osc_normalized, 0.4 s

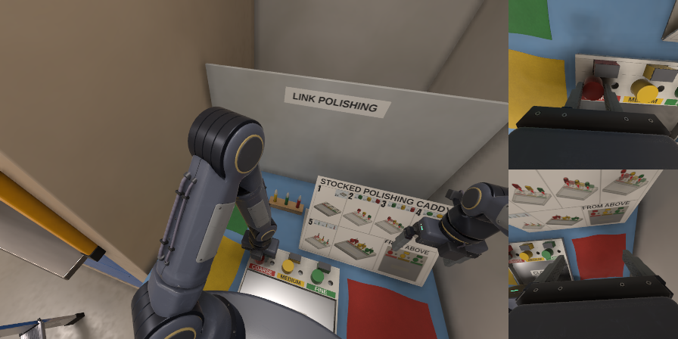R 384 -316 253, 0 0 -100, 0 -100 0, 110. L 315 96 57, 0 -1 -100, 0 -100 1, 38. Base. Camera 48 25 786, 65 22 -73, 32 -95 0

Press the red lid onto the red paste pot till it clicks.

[0.000, 0.000, 0.000, 0.000, 0.000, 0.000, -1.00, -0.001, 0.001, -0.015, 0.000, 0.000, 0.000, 1.00, 0.000, 0.000, 0.000]
